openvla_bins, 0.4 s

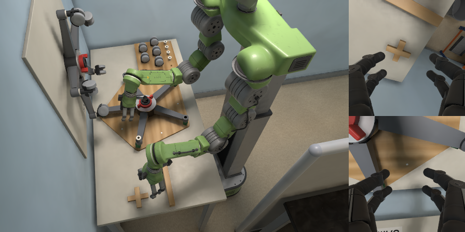R -254 -13 1393, -27 64 72, 20 77 -61, 59, tips 18 -38 147, 18 37 147, -18 37 147, -18 -38 147. L -106 299 1153, -17 65 74, 55 69 -47, 78, tips 18 47 146, 18 -47 147, -18 -47 146, -18 47 147. Base. Camera 1259, 1 -57 -82

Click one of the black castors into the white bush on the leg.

114 70 172 130 129 129 121 128 128 128 128 128 128 128 128 128 128 128 128 128 128 128 128 128 128 159 128 128 128 128 128 128 128 128 128 128 128 128 128 128 128
